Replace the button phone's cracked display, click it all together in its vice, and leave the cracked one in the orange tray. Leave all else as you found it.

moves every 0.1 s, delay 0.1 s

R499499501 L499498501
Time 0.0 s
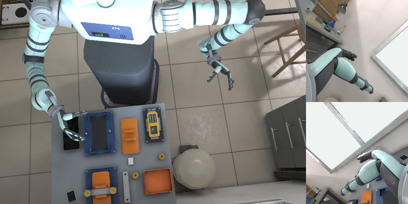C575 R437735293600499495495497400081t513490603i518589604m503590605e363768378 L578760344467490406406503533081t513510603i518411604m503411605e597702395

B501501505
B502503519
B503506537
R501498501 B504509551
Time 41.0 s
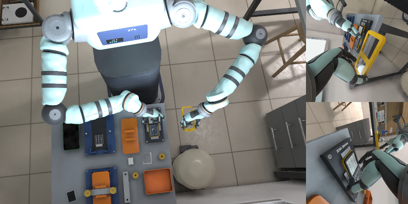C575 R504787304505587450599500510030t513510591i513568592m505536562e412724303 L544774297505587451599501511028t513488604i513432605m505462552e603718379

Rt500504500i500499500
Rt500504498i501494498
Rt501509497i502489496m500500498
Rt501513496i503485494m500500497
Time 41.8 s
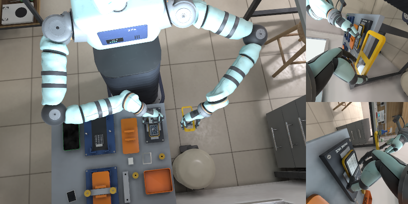C575 R504786304505587450599500510026t514513592i513567592m505536558e412723303 L544774297505587451599501511028t513488604i513432605m505462552e604718379

R499490501m500500497
R499489501
R499492501
Rt500514496m500501498
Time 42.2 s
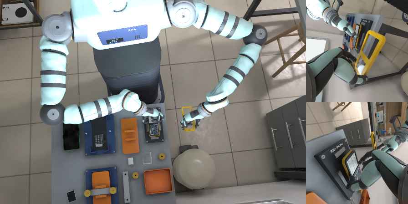C575 R504783304505587450599500511026t514513592i513567592m505536555e412721302 L544774297505587451599501511028t513488604i513432605m505462552e604718379

hold
hold
R500491495
R501483488500501500500
R503481479499505500500
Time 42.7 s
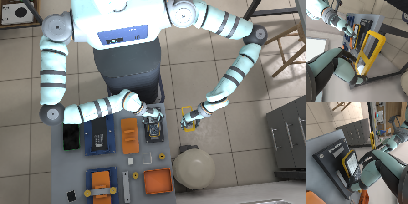C575 R504781303505587450599500510026t514513592i513567592m505537553e412720302 L544774297505587451599501511028t513488604i513432605m505462552e604718379

R506482471500509501500
R507484464506514501500
R507486461511519500500
R507488462513521499500e516485499
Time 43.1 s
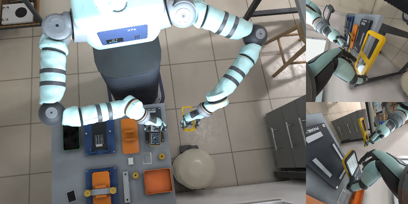C575 R506774290497588453600502497026t514513592i513567592m505537553e415712300 L544774298505587451599501511028t513488604i513432605m505462552e604718379

R506490464513522497500e517489500
R505492466512522496500
R505494468511522495500
R504494470510523494500
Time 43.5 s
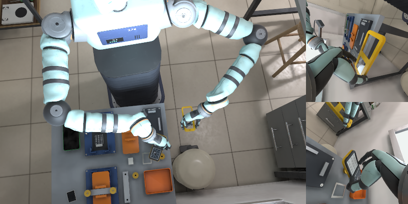C575 R509771274488596475594502465026t514513592i513567592m505537553e421708300 L545774297505587451599501511028t513488604i513432605m505462552e603718379

R504495472510523494500
R503497474509523493500
R502497475507523492500
R502498476507523492500
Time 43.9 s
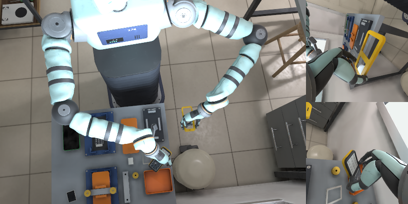C575 R511770262492600495576503435026t514513592i513567592m505537553e428709301 L544774297505587451599501511028t513488604i513432605m505462552e603718379

R502499478506523491500
R501499480505523490500
R500499482505523489500
R500500483504522489500
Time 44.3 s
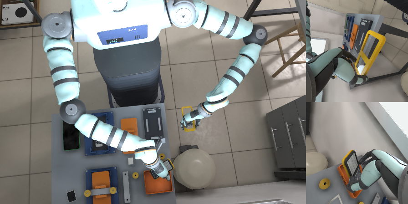C575 R513770251506600506548503413026t513513592i513567592m505537553e433712303 L545774297505587451599501511028t513488604i513432605m505462552e603718379

R499500484503522488500
R499501487502521486500e503505501
R499501489501520484500t499514495m500501499e498505500
R498501491501518481500
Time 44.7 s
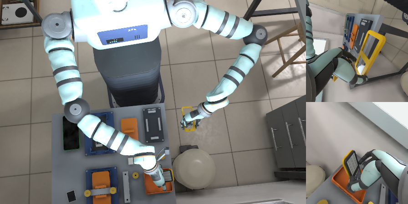C575 R514771244527596507517502401026t513513592i513567592m505537553e436714303 L545774297505587451599501511028t513488604i513432605m505462552e603718379

R498501493500516480500
R497502494499514478500
R497503496497511476500
R496503498497506475500
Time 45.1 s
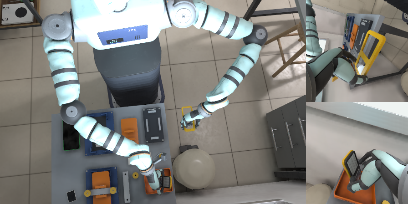C575 R515772239555583497492501400027t512514591i513567592m505538552e430719303 L544774297505587451599501511028t513488604i513432605m505462552e604718379

R496503500496502475500
R497502501496501475500
R497501501496500477500
R497500501496500480500
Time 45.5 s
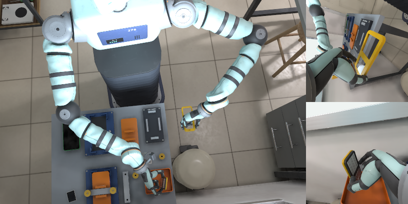C575 R515773238581557489487500401027t512514591i513567592m505538552e421733306 L544774297505587451599501511028t513488604i513432605m505462552e604718379

R497500501497500484500
R497500501498500488500
R498500502499500491500
R498500501499501495500
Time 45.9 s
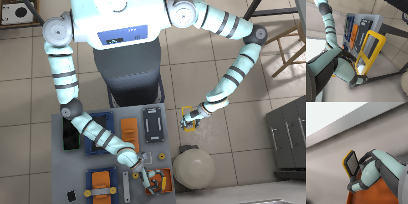C575 R514772238593535488487499401027t512514591i513567592m505538552e421746313 L544774298505587451599501511028t513488604i513432605m505462552e604718379

hold
hold
hold
hold
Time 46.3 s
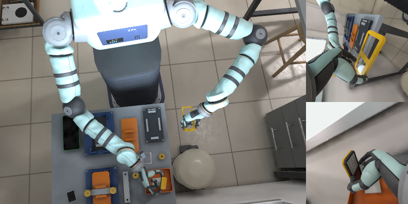C575 R514773238594531487486499401027t512514591i513567592m505538552e422749315 L544774297505587451599501511028t513488604i513432605m505462552e604718379

hold
R498497502
Rt502513496
hold
hold
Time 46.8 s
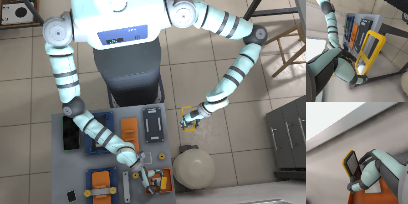C575 R514773239594531487486499401027t512513591i513567592m505538552e421749315 L544774297505587451599501511028t513488604i513432605m505462552e604718379

R500497501501499506500
R501496501502499513500
R501496501502499518500e500458476
R501495501503499522500e507450476
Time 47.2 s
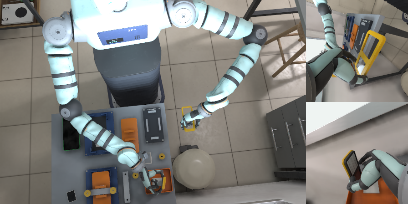C575 R515773239589543488487499401027t513513591i513567592m505538552e420743312 L544774297505587451599501511028t513488604i513432605m505462552e604718379

R500495500504500527500
R501494502504499530500
R501492505504495530500
R501492507503490528500
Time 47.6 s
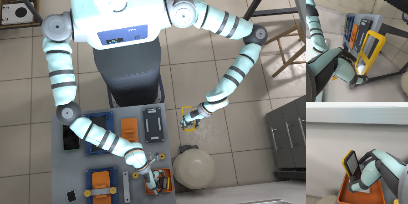C575 R515772239565576492489499401027t513513591i513567592m505538552e426722303 L544774297505587451599501511028t513488604i513432605m505462552e604718379

R501493510502486526500
R500493512500482524500
R499494515499479521500
R498495517498477518500
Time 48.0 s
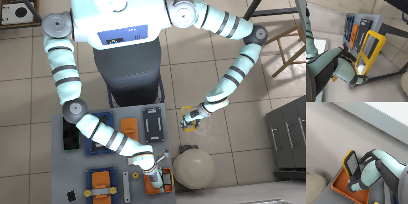C575 R514770243531595504513500401027t513513591i513567592m505538552e435711303 L545774297505587451599501511028t513488604i513432605m505462552e603718379

R498496520496475516500
R497496522495474514500
R496497524494473512500
R496498527493473511500
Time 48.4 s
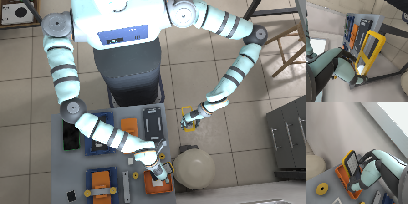C575 R513770252506600505549501413027t513513591i513567592m505538552e434708302 L544774297505587451599501511028t513488604i513432605m505462552e603718379

R495498528492473511500e490492497
R495499530491473510500e489491497
R495500533490473508500e488494497
R493502534489474507500e486495498
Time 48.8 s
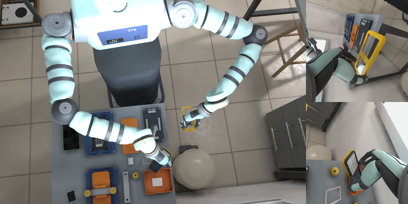C575 R511770264490599490580502440027t513513591i513567592m505538552e429704301 L544774298505587451599501511028t513488604i513432605m505462552e604718379

R492502536488474506500
R492504539487474506500
R492506541485475505500
R491508542484476503500
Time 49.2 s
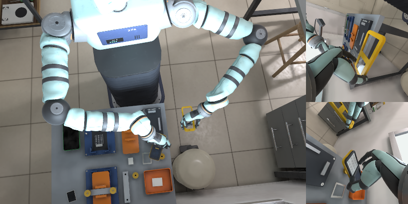C575 R508772281490592462598502480027t513513591i513567592m505538552e420703300 L544774298505587451599501511028t513488604i513432605m505462552e604718379

R490510543485478501500
R490512542486481501500
R492513536491487500500
R494514528496492500500
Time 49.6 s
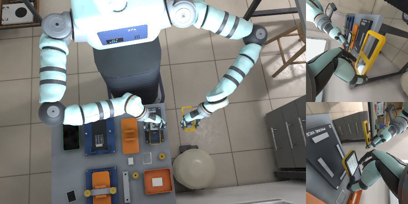C575 R505777296501583444600503506027t513513591i513567592m505538552e416709300 L544774298505587451599501511028t513488604i513432605m505462552e604718379

R495514519499496500500
R497512512
R498507506
hold
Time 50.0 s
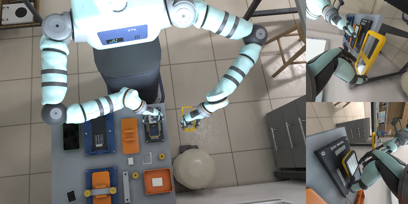C575 R504783303505582443599503512027t513513591i513567592m505538552e415716301 L544774297505587451599501511028t513488604i513432605m505462552e603718379

hold
R499498501
hold
R500501501500501499500
R500504502501501499500
R499504501
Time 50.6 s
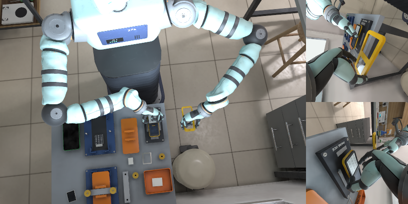C575 R504784304505582443599502511027t513513591i513567592m505538552e415718301 L544774297505587451599501511028t513488604i513432605m505462552e603718379

R499503501
R499502501e502501500
R499502501e501500500
R498501501e500501500
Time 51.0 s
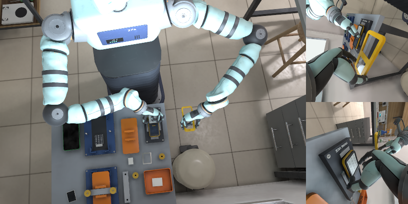C575 R504786304505582444599502511027t513513591i513567592m505538552e415719302 L544774297505587451599501511028t513488604i513432605m505462552e604718379

Re499501500
R498499501
hold
R499499502501500500500
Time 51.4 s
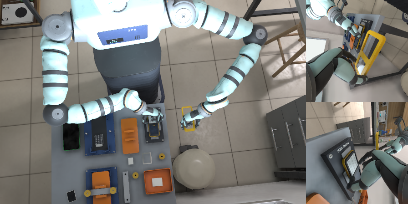C575 R504786304505582444599502511027t513513591i513567592m505538552e415720302 L544774297505587451599501511028t513488604i513432605m505462552e604718379

R499500502502500500500
R499500501503500500500
R499500501504500500500t500510497i502488497
Rt500504499i501496499
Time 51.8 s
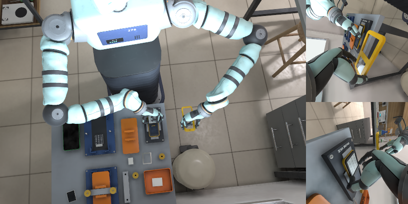C575 R504787304504584446599502511027t513513591i513567592m505538552e415720302 L544774297505587451599501511028t513488604i513432605m505462552e604718379

R499499501501500500500t500499500i500501500
Rt500499500i500502500
Rt500498500
hold
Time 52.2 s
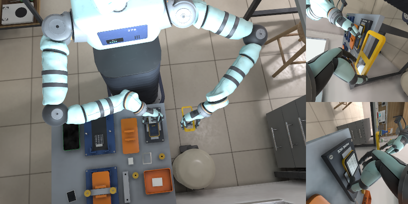C575 R504787304504585448599501511028t513513591i513568592m505538552e415719302 L544774298505587451599501511028t513488604i513432605m505462552e604718379

R499499500m500499501
Rt500499500m500499505
Rm500498506
Rm500499506
Rt500499499i500500499m500500505
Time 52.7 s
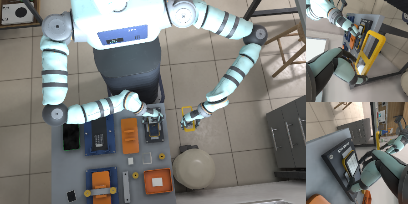C575 R504788304504585448599501511029t513511591i513569592m505537556e415719302 L544774297505587451599501511028t513488604i513432605m505462552e604718379

R499497501
R499493501m500500503
R499490500t500503500i500497500
R499492499501500500500t500505500i500495500m500500501
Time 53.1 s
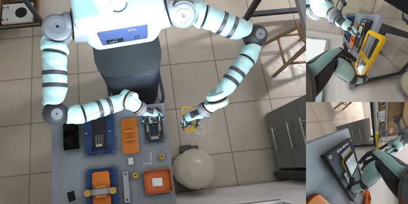C575 R504786304504585448599501511030t513510591i513569591m505537562e415718301 L544774297505587451599501511028t513488604i513432605m505462552e604718379

R500496498t501505500
R500498497501500499500t501504500i501495500
R500498497
R500499497501500499500t500501499i501497499
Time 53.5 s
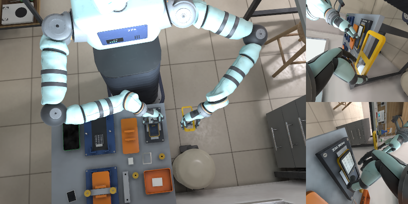C575 R504785303505586449599501511022t513515591i513564591m505536562e414716301 L544774298505587451599501511028t513488604i513432605m505462552e604718379

R500500498t501512497i502488496m500500498
R499501500501501500500t500501500i500500501m500501500
R499502501t500506499i500493499m500500499
R499502501t500495501i499506502m500500501
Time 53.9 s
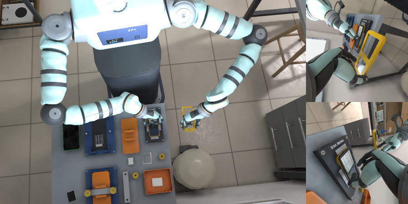C575 R504785302505587451599500510012t514522589i515556589m505537561e414717301 L544774297505587451599501511028t513488604i513432605m505462552e604718379

R499502501
R499502501
R499503500
R499504500t500498501i499503501
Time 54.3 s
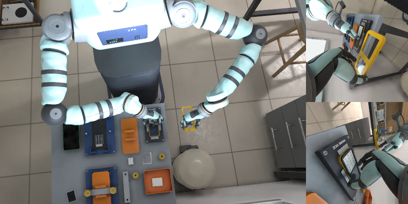C575 R504787302505587451600500510017t514518590i514559591m505537562e414718301 L544774298505587451599501511028t513488604i513432605m505462552e604718379

R499505501500501500500i499504501
R499506501i499504502e503503501
R499506501t501498502
R499506500t501498502i499505503
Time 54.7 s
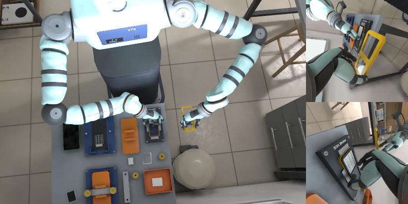C575 R504787302505587451600499509018t513518589i514560590m505537562e415718301 L544774298505587451599501511028t513488604i513432605m505462552e603718379

Rt502498502
Rt502497502
Ri499505504
R499505500t503497503i499506504
R499501500
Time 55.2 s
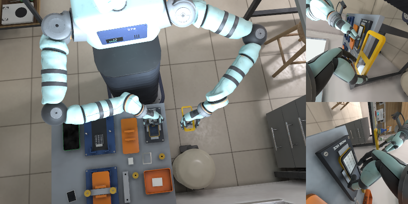C575 R504787302505587451600499509019t512517590i514560590m505537562e415718301 L544774298505587451599501511028t513488604i513432605m505462552e603718379

R498495499
R495486497t503497502i499506503
R491478493500501500500t501496500i499504500
R482473486501505499500t498493499i500505498
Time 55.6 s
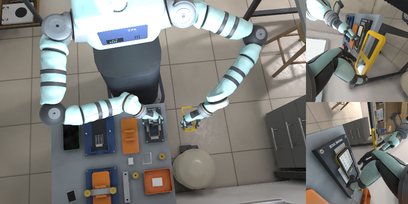C575 R503783301504587451600500509024t515515592i513566594m505537562e414715301 L545774297505587451599501511028t513488604i513432605m505462552e603718379

R473473478503510498500t498493500i500504499 L498498502
R465477471505513497500
R460481465505515496500t499498500e462480506
R457485463505517496500
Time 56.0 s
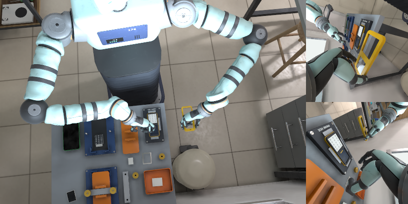C575 R490773290500590456600496493033t513508592i513570593m505537562e402706301 L544774298505587451599501511028t513488604i513432605m505462552e604718379

R457488463506517497500
R457491463506516497500
R456493462506516496500
R455495462505517496500
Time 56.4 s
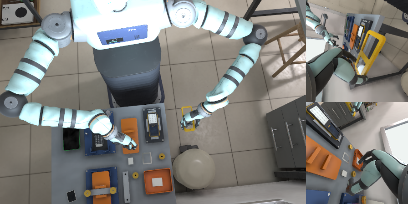C575 R471769273495593465594492468033t513508592i513571593m505537562e386700306 L544774298505587451599501511028t513488604i513432605m505462552e604718379

R455497462505517497500
R456500462506516497500e489490507
R457501462506516496500
R456502461505517496500
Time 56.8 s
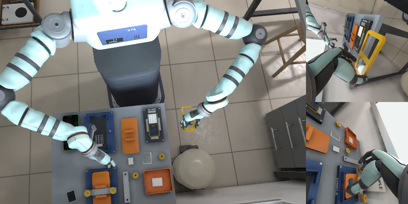C575 R451769256493597475583491444033t513508592i513571593m505537562e377696311 L544774298505587451599501511028t513488604i513432605m505462552e604718379

R456505462505517497500
R456508463505516497500
R457511463506516497500
R458514464506516497500
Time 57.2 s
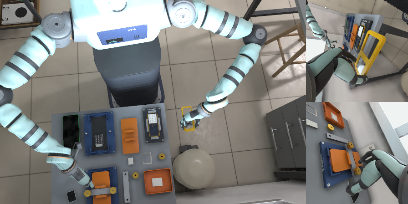C575 R432772240494599485565493425033t513508592i513571593m505537562e375695312 L544774298505587451599501511028t513488604i513432605m505462552e603718379

R460518466505516497500
R467522472505517497500
R476525480505516497500
R486523489504514497500
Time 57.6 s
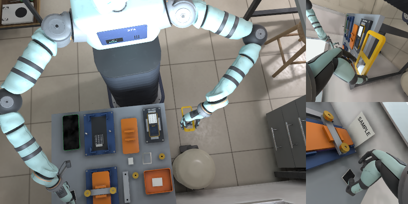C575 R416781226497600496544497410033t513508592i513571593m505537562e379703309 L544774297505587451599501511028t513488604i513432605m505462552e604718379

R494518496504512498500
R499510500502507499500
hold
hold
